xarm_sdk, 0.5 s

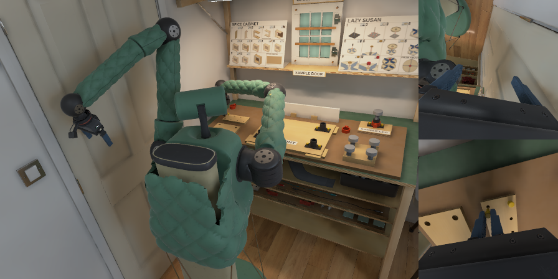R 845 292 77, 1 0 -100, 99 -12 1, 12. L -119 427 426, 32 12 -94, 6 99 15, 110. Base. Camera -825 -530 991, 74 44 -51, 43 -89 -14
right.set_servo_cartesian([844.6, 291.5, 76.6, 179.7, 0.1, 83.1])
right.set_gripper_position(91)
left.set_servo_cartesian([-119.2, 426.6, 426.0, 171.2, 18.2, 173.7])
left.set_gripper_position(850)
base.move(0.0, 0.0, 0.0)

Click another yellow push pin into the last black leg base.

right.set_servo_cartesian([796.2, 200.1, 118.5, 179.8, 0.1, 83.1])
right.set_gripper_position(0)
left.set_servo_cartesian([-119.6, 425.3, 426.4, 171.2, 18.3, 173.7])
